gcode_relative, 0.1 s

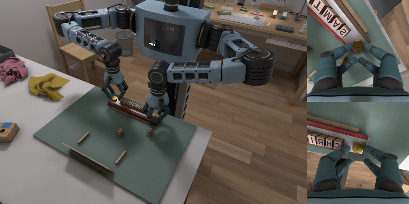R 341 -122 52, -1 0 -100, 23 -97 0, 31, tips 19 -24 131, 19 24 131, -19 23 131, -19 -23 131. L 376 110 53, 0 0 -100, -75 66 0, 25, tips 20 21 130, 19 -21 131, -19 -9 127, -19 9 127. Base. Camera 915 352 659, -67 -32 -66, -46 89 4

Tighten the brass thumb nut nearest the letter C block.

T1 G91 G1 X0.5 Y-0.8 Z9.6
T2 G91 G1 X-0.2 Y0.4 Z9.7 A0.0 B0.0 C0.0 S32.0
T2 M100 (middle) 0.0 -2.2 0.6
T2 M100 (ring) 0.0 1.7 0.6
